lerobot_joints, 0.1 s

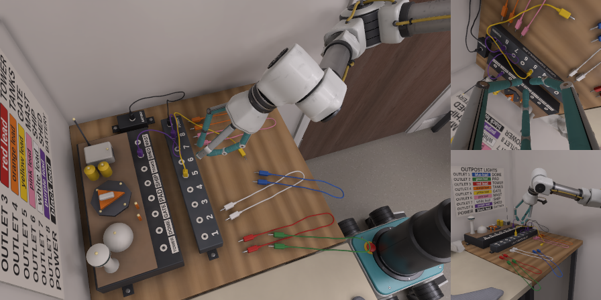R joints 34 47 -39 113 31 -87 -56, 649 -332 148, 52 -13 -85, -9 98 -20, 19, tips 0 -16 200, 14 8 199, -14 8 199. Torso joints 422. Base. Camera 755 39 802, -20 -47 -86, -95 32 5
{"j1.pos": 33.7, "j2.pos": 47.1, "j3.pos": -39.3, "j4.pos": 113.1, "j5.pos": 30.7, "j6.pos": -87.2, "j7.pos": -56.4, "grip.pos": 11, "thumb_x.pos": 0.0, "thumb_y.pos": -16.0, "thumb_z.pos": 199.6, "index_x.pos": 13.9, "index_y.pos": 7.9, "index_z.pos": 199.2, "middle_x.pos": -14.2, "middle_y.pos": 7.9, "middle_z.pos": 199.1, "t1.pos": 422.3, "forward.pos": 0.0, "left.pos": 0.0, "turn_left.pos": 0.0}

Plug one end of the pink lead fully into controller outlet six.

{"j1.pos": 29.2, "j2.pos": 43.3, "j3.pos": -34.2, "j4.pos": 113.7, "j5.pos": 23.1, "j6.pos": -90.8, "j7.pos": -35.7, "grip.pos": 11, "thumb_x.pos": 0.0, "thumb_y.pos": -16.2, "thumb_z.pos": 199.6, "index_x.pos": 14.0, "index_y.pos": 8.0, "index_z.pos": 199.1, "middle_x.pos": -14.4, "middle_y.pos": 8.0, "middle_z.pos": 199.2, "t1.pos": 422.3, "forward.pos": -0.2, "left.pos": -0.1, "turn_left.pos": 0.0}
